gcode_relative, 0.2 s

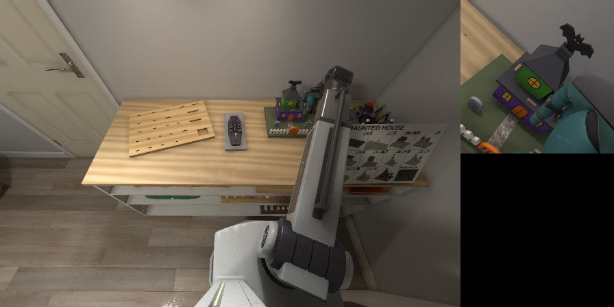R 660 -191 209, -16 1 -99, 99 6 -16, 13, tips 21 24 122, 21 76 124, 5 29 74, -8 26 70, -18 29 63. Base. Head 0 57. Camera 24 170 800, 54 0 -84, 0 -100 0

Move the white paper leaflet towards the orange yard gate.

G91 G1 X1.1 Y0.5 Z-0.5
M100 (base) -2.0 -0.9 0.0
